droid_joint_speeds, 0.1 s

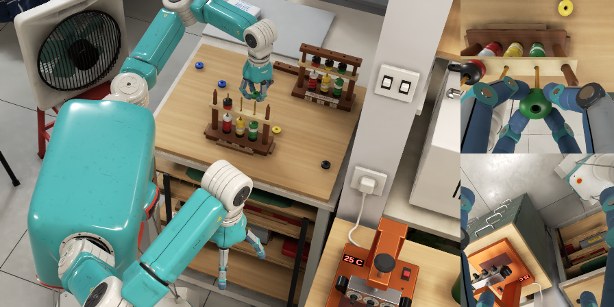R joints 147 78 -95 93 135 -115 -40, 349 -296 1197, 0 0 -100, 0 100 0, 126, tips 0 -73 123, 72 0 123, 0 72 123, -72 0 123. L joints 91 92 -65 112 -69 99 72, 400 376 978, 0 0 -100, 88 47 0, 22, tips 0 16 123, 18 0 123, 0 -19 123, -17 0 123. Torso joints 313. Base. Camera 373 -1028 2349, -2 65 -76, 100 6 3

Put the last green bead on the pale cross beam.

[0.00, 0.00, 0.00, 0.00, 0.00, 0.00, 0.00, 0.00, 0.000, 0.000, 0.000, 0.000, 0.000, 0.000, 0.000, 0.000, 0.000, 0.000, 0.000, 0.000, -0.11, 0.01, -0.04, 0.06, -0.07, -0.13, 0.00, 0.94, 0.000, 0.000, 0.000, 0.000, 0.000, 0.000, 0.000, 0.000, 0.000, 0.000, 0.000, 0.000, 0.000, 0.000, 0.000, 0.00]
